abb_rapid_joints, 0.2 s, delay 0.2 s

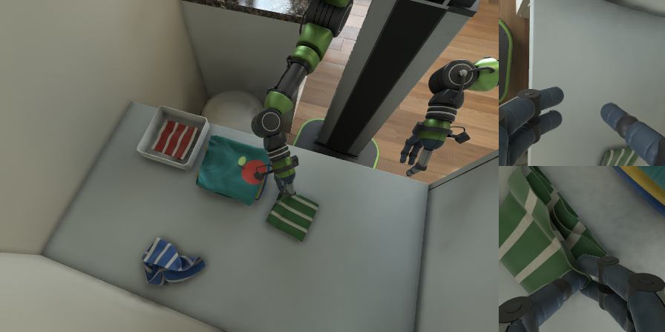R joints 6 -12 91 64 -55 95, 465 -138 33, 25 29 -92, -60 -70 -39, 0, tips 0 -4 146, 12 4 147, -12 4 147. L joints -65 -42 124 -66 -72 -89, 282 147 127, 42 7 -91, 89 14 42, 33, tips 0 25 146, 12 -24 147, -12 -25 147. Torso joints 767. Base. Camera 709 -109 831, -32 -20 -93, -43 90 -5
T_ROB_R: MoveAbsJ [6.4,-11.9,90.8,64.5,-54.7,95.4], vmax, fine, tool0;
T_ROB_R: g_MoveTo 0.0;
T_ROB_R: Set_thumb [0.0,-4.1,145.6];
T_ROB_R: Set_index [11.5,4.5,147.3];
T_ROB_R: Set_middle [-11.5,3.8,147.2];
T_ROB_L: MoveAbsJ [-65.5,-42.4,123.9,-66.5,-72.3,-88.7], vmax, fine, tool0;
T_ROB_L: g_MoveTo 32.6;
T_ROB_L: Set_thumb [0.0,25.4,145.7];
T_ROB_L: Set_index [11.5,-24.2,146.6];
T_ROB_L: Set_middle [-11.5,-24.5,146.6];
Set_torso [767.4];
Set_base [0.0,0.0,0.0];

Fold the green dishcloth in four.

T_ROB_R: MoveAbsJ [9.6,-13.7,89.6,73.3,-54.1,87.7], vmax, fine, tool0;
T_ROB_R: Set_thumb [0.0,26.1,125.1];
T_ROB_R: Set_index [11.5,-20.6,132.9];
T_ROB_R: Set_middle [-11.5,-20.9,132.4];
T_ROB_L: Set_thumb [0.0,24.9,145.6];
T_ROB_L: Set_index [11.5,-24.3,146.6];
T_ROB_L: Set_middle [-11.5,-24.3,146.5];
Set_base [0.2,0.0,0.0];
